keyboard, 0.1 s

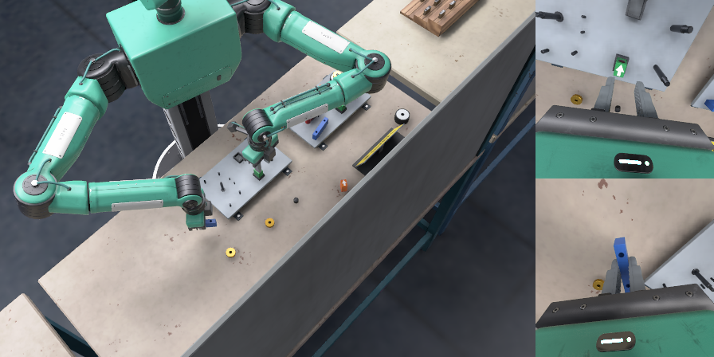R -281 1488 661, 2 100 -1, -6 1 100, 13. L -98 1455 841, -1 100 0, 64 1 77, 32. Camera 2420, -5 88 48, 100 6 0

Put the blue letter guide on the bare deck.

R> d12 r10 w13 q7 x12 L> d14 r4 q7 x1
